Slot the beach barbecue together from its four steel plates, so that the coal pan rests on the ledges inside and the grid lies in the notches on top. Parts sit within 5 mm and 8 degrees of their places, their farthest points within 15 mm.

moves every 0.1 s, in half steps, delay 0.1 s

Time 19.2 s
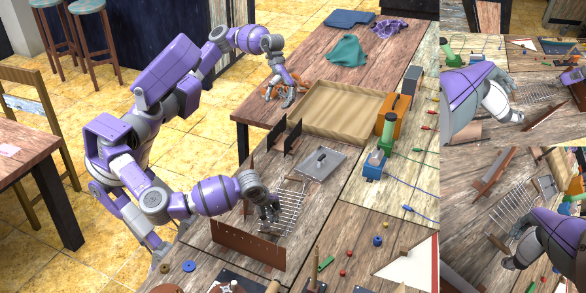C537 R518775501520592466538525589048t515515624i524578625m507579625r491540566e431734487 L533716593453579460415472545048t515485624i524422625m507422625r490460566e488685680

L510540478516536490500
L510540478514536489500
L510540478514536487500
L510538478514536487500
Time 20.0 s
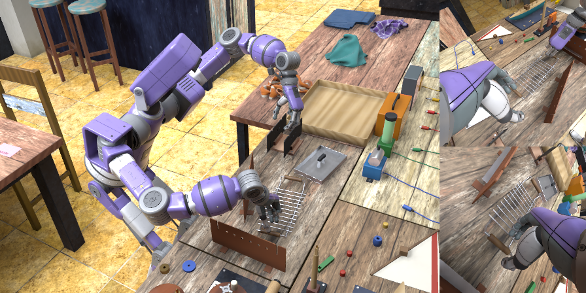C537 R518775501520592466538525589048t515515624i524578625m507579625r491540566e431734487 L537731586457590500441472575048t515485624i524422625m507422625r490460566e498683663

L508538478509534484500
L508540478509536484500
L508540480507536482500
L506540480505536483500
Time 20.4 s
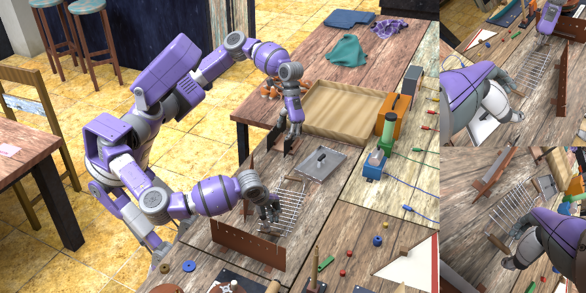C537 R518775501520592466538525589048t515515624i524578625m507579625r491540566e431734487 L539740582470594516459472587048t515485624i524422625m507422625r490460566e502684656

L506538480505534483500
L506538480505534483500
L506540480502534481500
L504542481502536481500
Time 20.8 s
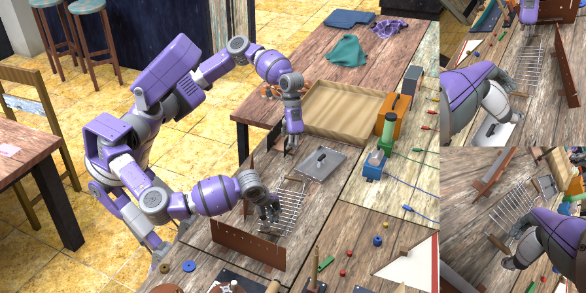C537 R518775501520592466538525589048t515515624i524578625m507579625r491540566e431734487 L541748578487596525478473594048t515485624i524422625m507422625r490460566e505686651

L504540481500536480500
L507540482500536480500
L507542482498536482500
L505540483498536482500
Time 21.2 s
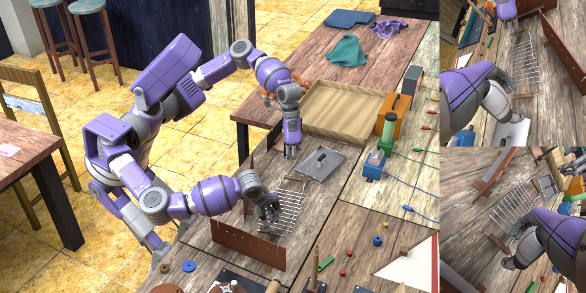C537 R518775501520592466538525589048t515515624i524578625m507579625r491540566e431734487 L543756575507596527499473596048t515485624i524422625m507422625r490460566e507689648

L505542483496536482500
L507540484494536481500
L507540486494534483500
L505540487495532485500
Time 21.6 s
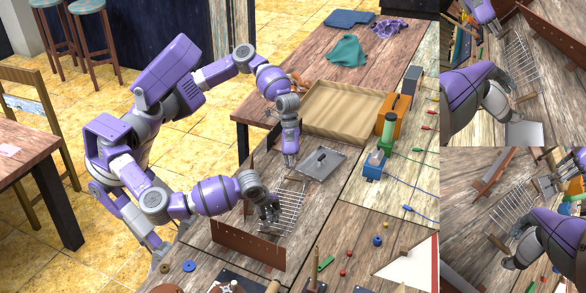C537 R518775501520592466538525589048t515515624i524578625m507579625r491540566e431734487 L545766570528594519523474594048t515485624i524422625m507422625r490460566e509695647

L506538489493528487500
L504534491494520491500
L501526496497512495500
L500518498
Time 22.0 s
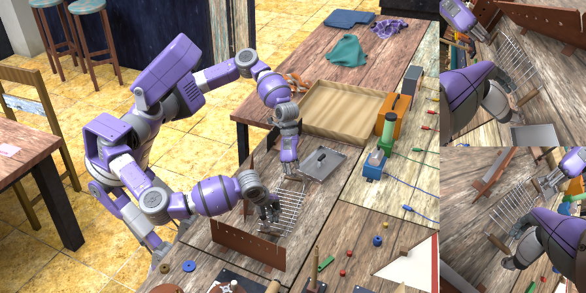C537 R518775501520592466538525589048t515515624i524578625m507579625r491540566e431734487 L547773568537592510537475590048t515485624i524422625m507422625r490460566e511700647

L500508500
hold
hold
R498504500t500502500i500498500m500498500 L498506500t500498500i500502500m500502500
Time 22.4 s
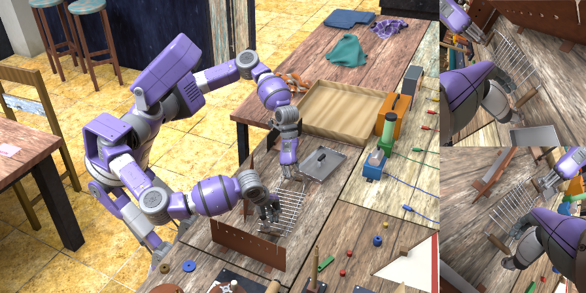C537 R518775501520592466538525589048t515515624i524578625m507579625r491540566e431734487 L547775568538592509538475589048t515485624i524422625m507422625r490460566e511700647

R498512500t500505500i500495500m500495500 L496512503t500495500i500505500m500505500
R496522501t500505500i500495500m500495500 L495522503i500505500m500505500
R496530503t500505500i500495500m500495500 L496528503t500495500i500505500m500505500
R496534503t500504500i500495500m500495500 L498534500t500496500i500505500m500505500
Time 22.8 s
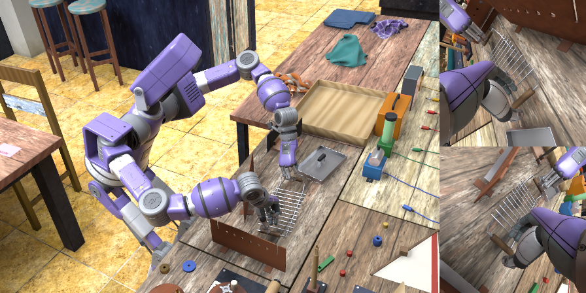C537 R517778501520592466538525589038t515520624i524573625m507573625r491540566e430736487 L546779568538592509538475589038t515480624i524427625m507427625r490460566e511702647

R498536500t500504500i500495500m500495500 L498534500t500496500i500505500m500505500
R500526500t500504500i500495500m500495500 L498528500t500496500i500505500m500505500
R500518500t500504500i500495500m500495500 L500518500t500496500i500505500m500505500
Rt500504500i500495500m500495500 L500510500t500496500i500505500m500505500
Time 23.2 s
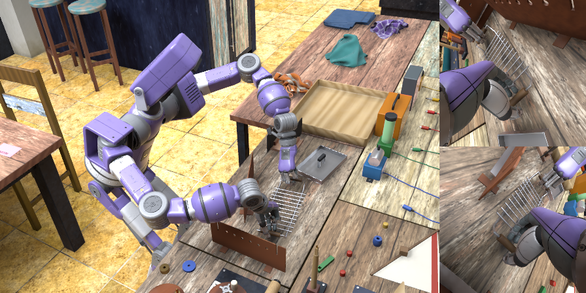C537 R517784502520592466538525589027t515525624i524566625m507567625r491540566e429739488 L546784568538592509538475589027t515475624i524434625m507434625r490460566e512704646

Rt500505500i500495500m500495500 Lt500495500i500505500m500505500
Rt500505500i500495500m500495500 Lt500495500i500505500m500505500
Rt499505500i500495500m500495500 Lt499495500i500505500m500505500
R500500500t499505500i500495500m500494500 Lt499495500i500505500m500505500
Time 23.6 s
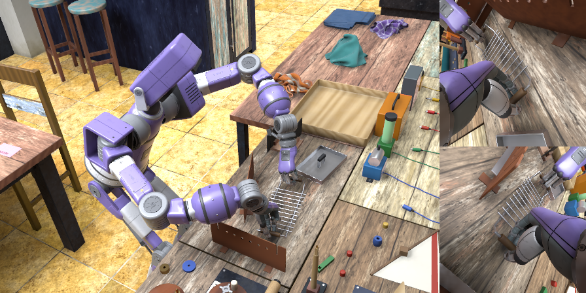C537 R517785502520592466538525589015t515530625i524560626m507561626r491540566e429739488 L546785568538592509538475589015t515470625i524440626m507439626r490460566e512704646

Rt500505500i500494500m500497500 Lt500495500i500506500m500501500
Rt500502499i500498499 Lt500499500i500501500m500502499
R500500500498500500500t501507497i499497498m499496497r500500499 Lt501494498i499503498m499505498
Rt501513495i498494497m499493496r500500497 Lt501488496i498506497m499508497r500500497
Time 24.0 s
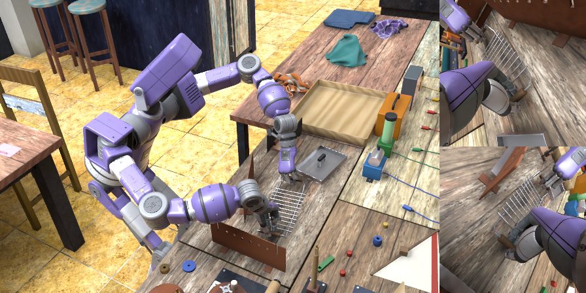C537 R517785502520592466538525589012t515532624i524558625m507559626r491540566e429739488 L545785568538592509538475589012t515468625i524442626m506440626r490460566e512704646

Rt502516495i498492497m499492496 Lt502484495i498508497m499509496
Rr500500497 Lr500500497
Rr500500497 Li499508498m500509496r500500497
hold
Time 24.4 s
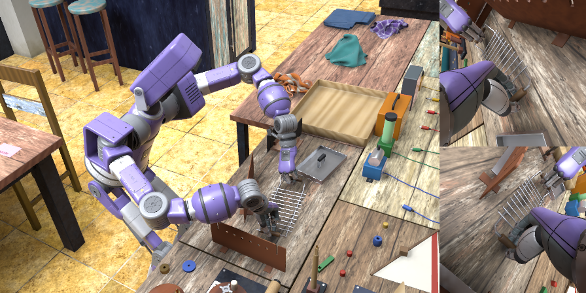C537 R517785502520592465538525589010t515533624i523558625m506559625r491540562e429739488 L546785568538592509538475589009t515466624i523443625m506441626r490460562e512704646

Rr500500497 Lt501485495r500500497
hold
Rt501514496r499501497 Lr500499497
hold
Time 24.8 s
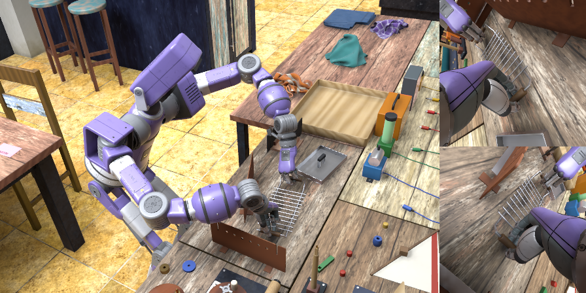C537 R517785502520592465538525589010t515533624i523558625m506559625r491540559e429739488 L546785568538592509538475589009t515467624i524443626m507441626r491460559e512704646

hold
R500492500r500501499 L500494500r499499499
R500486500 L500486500
R500474500 L500474500
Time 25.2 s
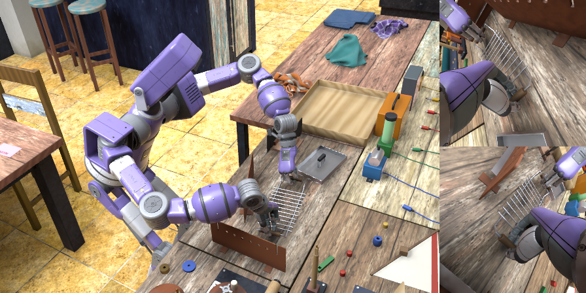C537 R517783502520592465538525589010t515533624i523558625m506559625r490542557e429738488 L546784568538592509538475589009t515467624i524443626m507441626r490458557e512704646

R498466500 L500464500r500499499
R498458500 L500458500
R500458500 L498460500
R500468500 L498470500
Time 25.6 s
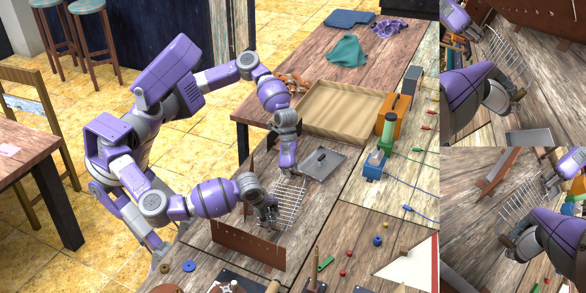C537 R517776502520592465538525589010t515533624i523558625m506559625r490542556e430735487 L546776568538592509538475589009t515467624i524443626m507441626r490457556e511701647

R500480500 L500480500
L500490500
hold
hold
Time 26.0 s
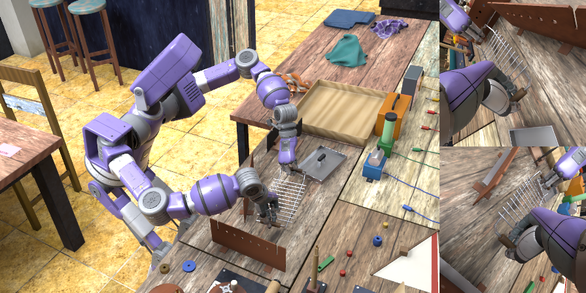C537 R517773502520592465538525589010t515533624i523558625m506559625r490542556e430734487 L545773568538592509538475589009t515467624i524443626m507441626r490457556e510700648

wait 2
R502500500 L504500497
R505502495 L509502492
R515508485500502498500 L521508481500502498500
R523512475500506498500 L533514471500506498500
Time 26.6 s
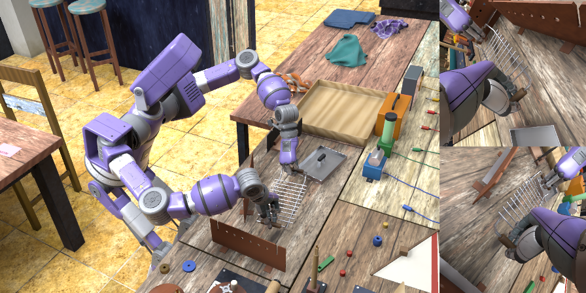C537 R518774501520592465538525589010t515533624i523558625m506559625r490542556e431734487 L547774567538592509538475589009t515467624i524443626m507441626r490457556e511700647

R532518467500508498500e519496514 L547518460499508496500
R537522462499508496500e524496517 L555522452499508496500
R535524462499508496500 L554522454497506496500
R530524467499506496500e515502515 L544522458497506496500e509546445
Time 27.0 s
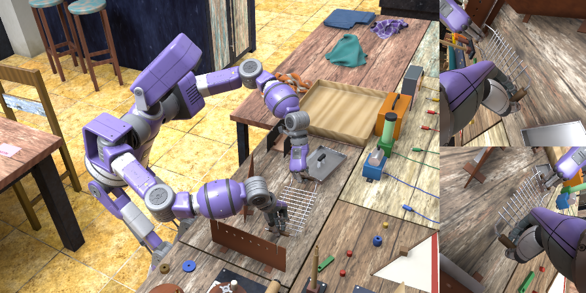C537 R525778494520591464543525587010t515533624i523558625m506559625r490542556e435734490 L557778559540591507542475587009t515467624i524443626m507441626r490457556e513705637

R520518479498504498500e518504517 L531518471499506496500e504550469
R512514487498502498500e513506514 L517516484e507550484
R507508496500502498500e506502507 L509508494e501530496
R502508500 L502508500
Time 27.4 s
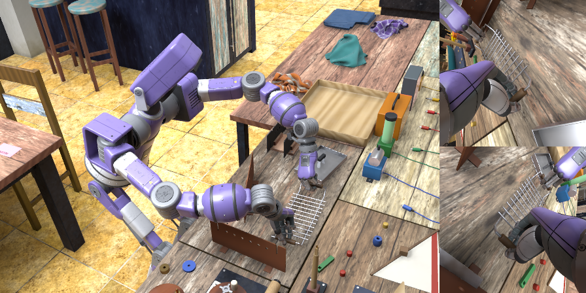C537 R529782490520591463546525585010t515533624i523558625m506559625r490542556e439735494 L563782554542591505544475586009t515467624i524444626m507441625r490457556e515717629

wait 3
R500500500 L500500500
hold
R500502500 L498502500
R500504500 L498504500
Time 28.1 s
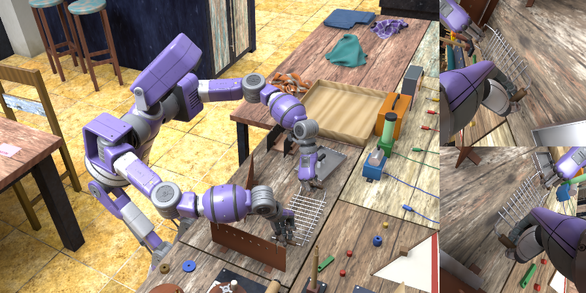C537 R529782489520591463546525585010t515533624i523558625m506559625r490542556e439735494 L563782553542591505544475586009t515467624i524444626m507441625r490457556e515717629

R500508500 L498508500
R500510500 L500510500
R500510500 L500510500
R500508500 L500508500
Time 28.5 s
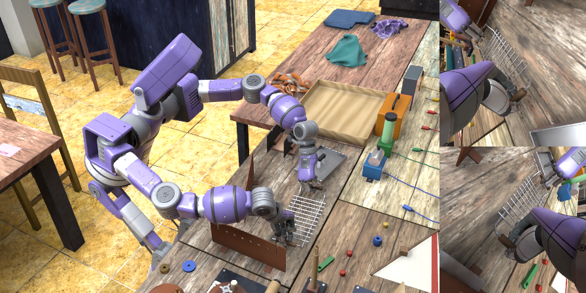C537 R529784489520591463546525585010t515533624i523558625m506559625r490542556e439736494 L563784553542591505544475586009t515467624i524444626m507441625r490457556e515718629

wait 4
Rt500511497i499495499m500494498r500501499 Lt501488496i499505498m499506498
Rt500504499i500498499m500498499r500501500 Lt500496499i500502499m500502499
Rt500499500i500501500m500501500r500499500 Lt500501500i500499500m500499500
R500500498t500499500m500501500r500499501 Lt500501500i500499500m500499500
Rt500498500i500502500m500502500 Lt500501500i500498500m500498500
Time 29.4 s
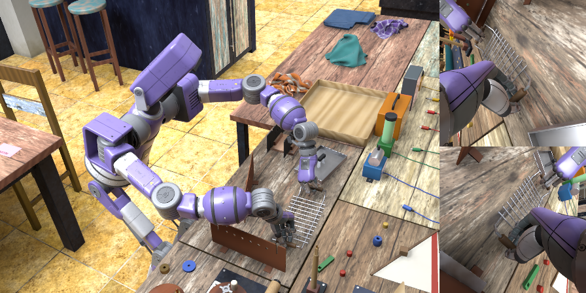C537 R529785489520591463546525585013t514532624i523559625m506561626r490542556e439736494 L563785553542591505544475586013t515469625i524442626m507440626r490457556e515718629

Rt500498500i500502500m500502500 Lt500502500i500498500m500498500
Rt500495500i500507500m500506500r500500501 Lt500505500i500493500m500494500r500501502
Rt501490500i500512500m500511500r500499505 Lt500510500i500488500m500490500r500501505
Rt501489500i500513500m500512500r500498506 Lt500512500i500485500m500487500r500503506
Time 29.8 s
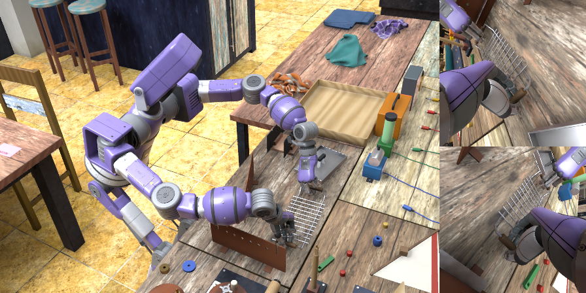C537 R529785489520591463546525585021t514528624i523564625m506565626r490542557e439736494 L563785553542591505544475586021t515472625i524437626m507436626r490458557e515718629

Ri500509500r500499506 Lt500508500r500502506
Rr500500504 Lr500501505
Rr500500503
Lr500500502
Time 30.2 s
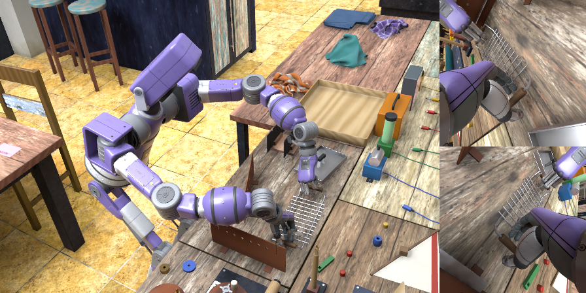C537 R529785489520591463546525585041t515519624i524575625m506575626r490540565e439736494 L563785553542591505544475586042t515482625i524425626m507424626r490460564e515718629

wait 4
R499494504 L500496500
R496486509502504502500 L500492500
R492466520506512501500 L500480500
R487446533513520501500 L498466502
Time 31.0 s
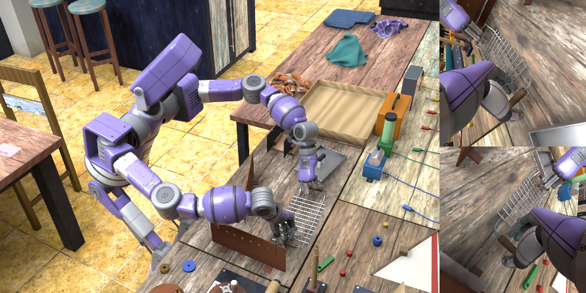C537 R528783491519591464548524585042t515518624i524575625m506575626r490540566e438735493 L563784553542591505544475586043t515482625i524424626m507424626r490460566e515717629

R483428544516526501500 L500450508498498500500
R480418551519530502500 L500438520496496503500
R479412555521532502500 L502430538493494504500
R479416555521532502500e487468484 L501430555491492506500
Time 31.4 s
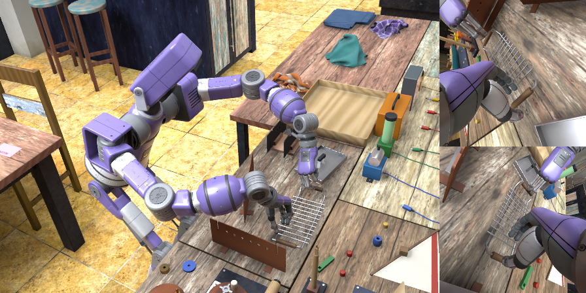C537 R524768500512595471563515576042t515518624i524575625m506575626r490540566e434731489 L562773556541591504543477587043t515482625i524424626m507424626r490460566e514712635

R477430556521534504500 L503428571489490506500
R477444556521534504500 L502428579487488507500
R479464555521534504500 L503426583485488507500
R479484554519532502500 L503428583486488509500
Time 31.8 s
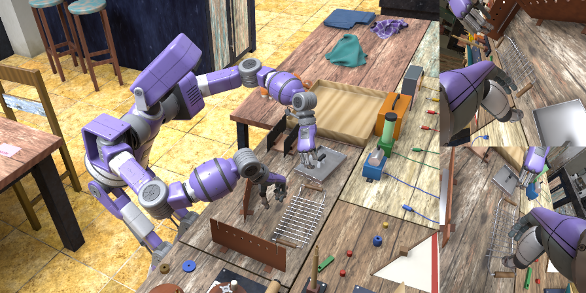C537 R520754512505598483579506561042t515518624i524575625m506575626r490540566e431726487 L563758571537593499537486592043t515482625i524424626m507424626r490460566e511707652

R479496554521532502500 L503428581486488509500
R479498554521532502500 L504430577488490509500
R479500554521534502500 L503432565491490506500
R477502554521534504500 L502438551493492506500
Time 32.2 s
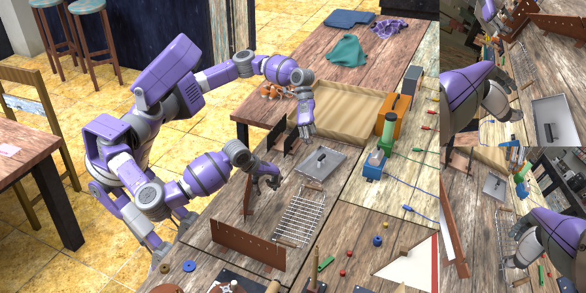C537 R515753524501600496591500541042t515518624i524575625m506575626r490540566e429729485 L563743587532594492530498595043t515482625i524424626m507424626r490460566e506705665

R477502554521532504500e493504495 L501450533495496503500
R477500554519532502500 L502464518
R477500554519532502500 L499478506500498500500
R477500554521534502500 L500488502500498500500
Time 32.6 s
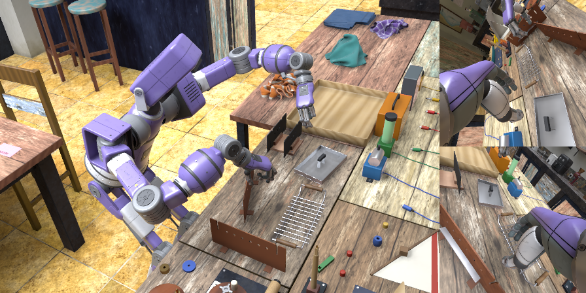C537 R511753534500600509598498522042t515518624i524575625m506575626r490540566e428729485 L563734593531595490528501596043t515482625i524424626m507424626r490460566e505704667

R477500554521534502500
R477502556521534502500
R478504552519530504500
R481504545517526503500
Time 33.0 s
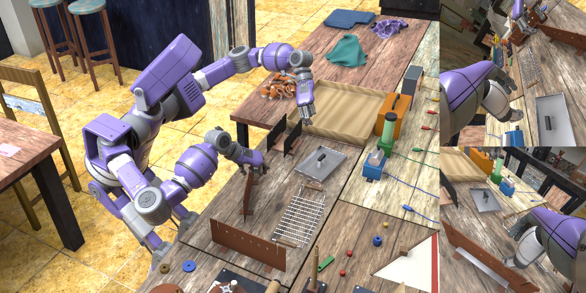C537 R506753546503597522600497497042t515518624i524575625m506575626r490540566e428732485 L563733593531595490527501596043t515482625i524424626m507424626r490460566e505703667

R486512532513518501500 L500500498
R490518520508512500500
R496518509
R499512504
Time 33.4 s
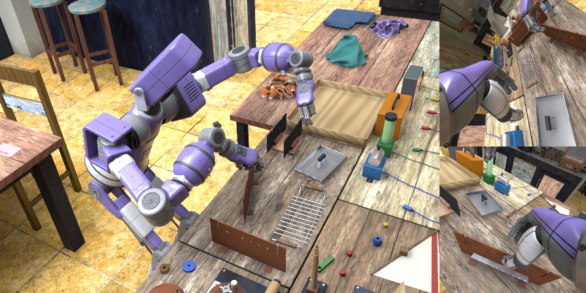C537 R503755553506595531599499483042t515518624i524575625m506575626r490540566e430735487 L563733593531595490527501596043t515482625i524424626m507424626r490460566e505703667

hold
hold
hold
R500506498t500505500i500495500m500494500
